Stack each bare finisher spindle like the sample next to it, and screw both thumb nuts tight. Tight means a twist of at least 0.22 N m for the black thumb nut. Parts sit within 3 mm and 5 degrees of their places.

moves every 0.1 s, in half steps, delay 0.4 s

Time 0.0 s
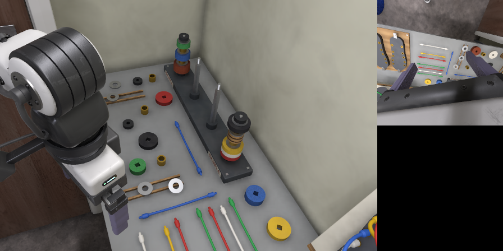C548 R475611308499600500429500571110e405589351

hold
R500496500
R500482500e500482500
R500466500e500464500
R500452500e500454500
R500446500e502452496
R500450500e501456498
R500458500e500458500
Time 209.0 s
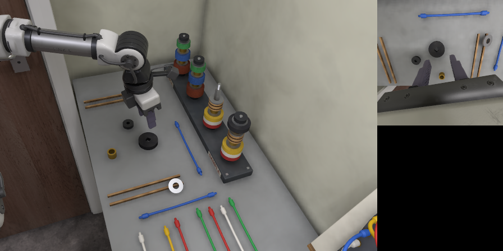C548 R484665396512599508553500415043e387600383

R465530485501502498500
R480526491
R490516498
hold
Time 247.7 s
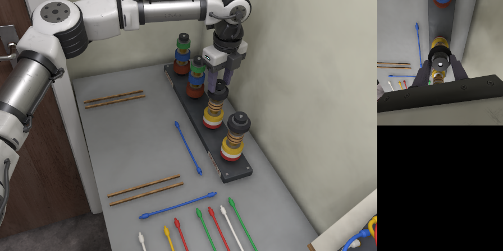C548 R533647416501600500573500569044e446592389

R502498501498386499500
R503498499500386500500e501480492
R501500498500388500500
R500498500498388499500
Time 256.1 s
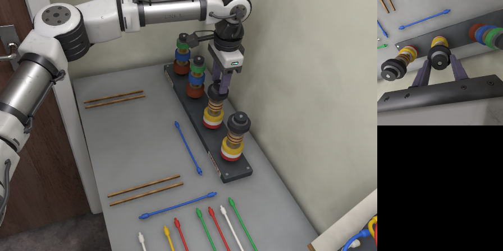C548 R533646416501600500460500592044e447594390

R500500500498386499500
R500500500498388499500e500486496
R500500500498388499500
R500500500500386500500e502484494
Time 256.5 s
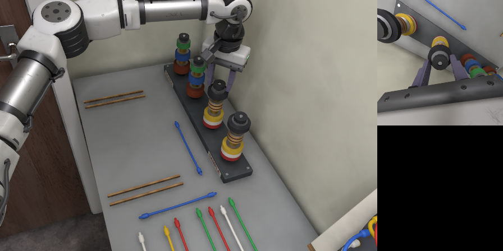C548 R533646416500600500405500532044e447592389

R500500500500386500500
R503498499498386499500e502484494
R500500500498386499500
R500500500500394500500e503480493
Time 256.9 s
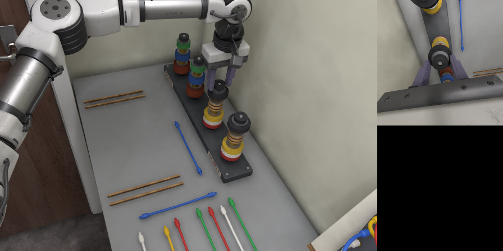C548 R533646416500600500412500452044e447589388

R500500500500434500500
R500498500500476500500
R499500502500496500500
R500500500500500500479
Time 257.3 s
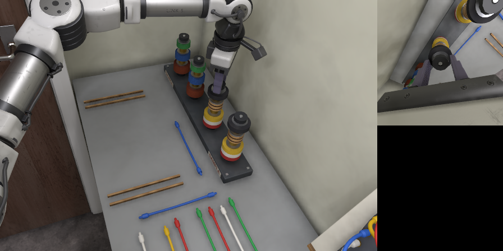C548 R533646416500600500476500403044e447586387

hold
hold
hold
hold
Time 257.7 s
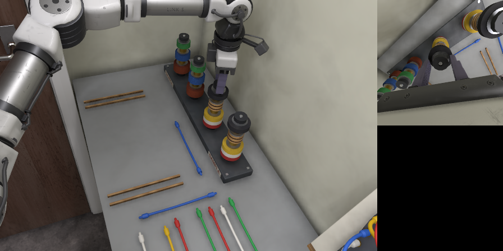C548 R533646416500600500496500400044e448584386

hold
R499500502500508500500
R499500502500546500500
R499500502500588500500e496512505
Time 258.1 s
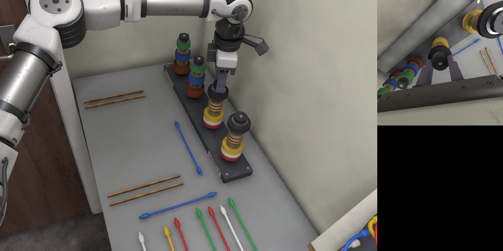C548 R533646416500600500496500400033e448584386

R499500502500608500500
R499500502503612499500e498512506
R499500502503614499500
R499500502502614501500
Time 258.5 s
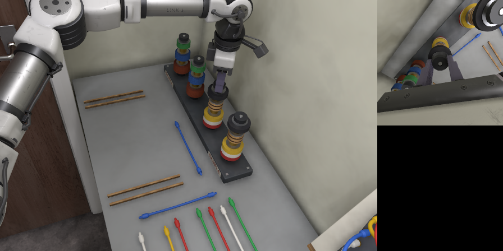C548 R533646416500600500474500404032e448585387

R499502502502614501500e498514504
R501502503503614499500
R501502503503614499500e498510504
R501502503500614500500
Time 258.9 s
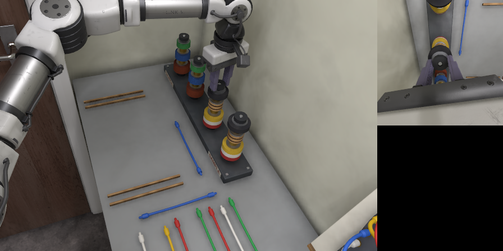C548 R533646416500600500411500454032e447588388

R501502503500612500500e499510502
R501502503503612499500
R501502503503614499500
R501502503503614499500e497510503
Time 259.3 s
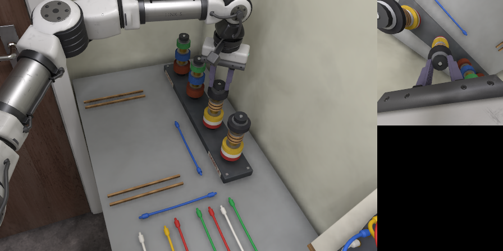C548 R533646416500600500406500535032e447591389

R501502503502614501500
R501502503502614501500e502508501
R501502503503614499500
R502502501503614499500e499508502
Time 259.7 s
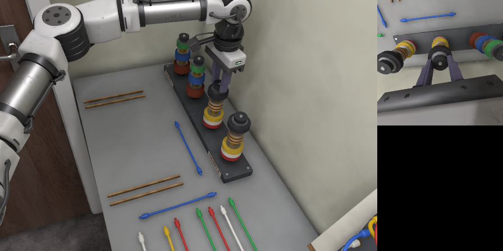C548 R533646416500600499462501592032e447594390

R502502501503614499500
R502502501503614499500e499506502
R502502501501614498500
R500502500501614498500e499504502
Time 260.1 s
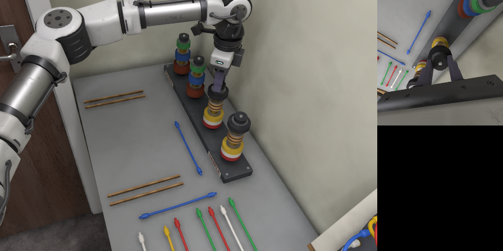C548 R533646416500600499543501590032e447596390

R500502500501614498500
R500502500501614498500
R500502500501614498500e495506502
R500502500501614498500
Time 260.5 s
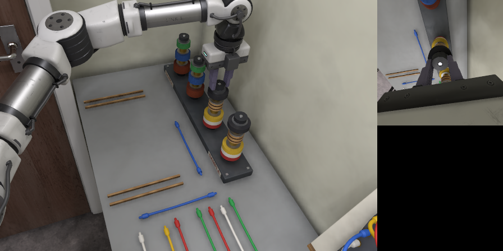C548 R533646416499600499596501529032e447598390

R500502500500612500500e502504501
R500502500500606500500
R500502500500568500500
R499502502500526500500
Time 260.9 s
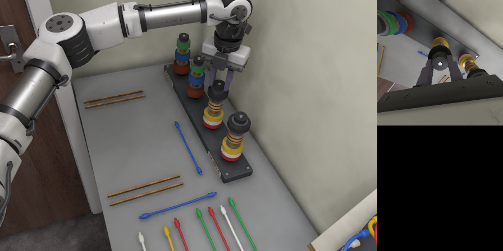C548 R533646416500600500586500449032e447599390

hold
hold
R499502502500500500512
hold
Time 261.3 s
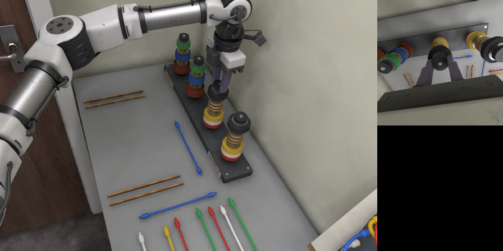C548 R533646416500600500541500409032e447601391

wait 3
R500500500
R501498498500492500500
R501498498500454500500e496492498
R500500500500412500500
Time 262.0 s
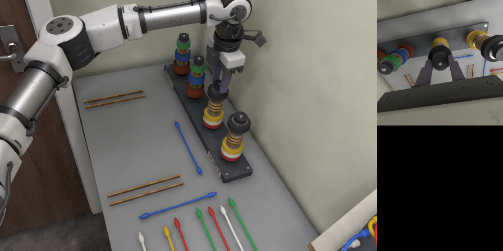C548 R533647416500600500541500409043e447601391

R500500500500390500500e496492498
R500500500498386499500
R500500500498386499500e498492499
R500500500497386501500
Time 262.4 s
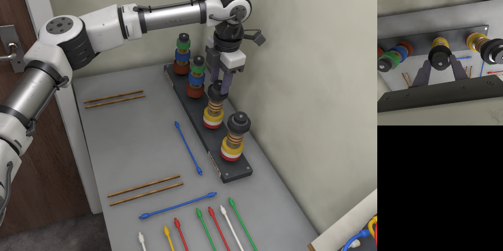C548 R533647416500600500553500415044e447600391

R500500500499386502500e503490497
R500500500500386500500
R500500500500388500500e494490498
R500500500498388499500
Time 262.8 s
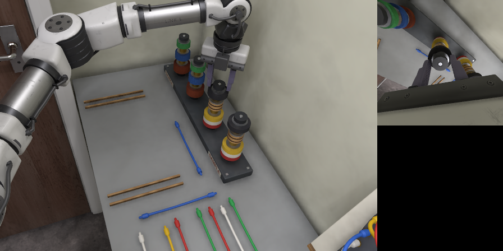C548 R533647416500600500598499480044e447599391

R500500500498386499500e496490498
R500500500498386499500
R500498500500386500500e501488498
R500500500499386502500
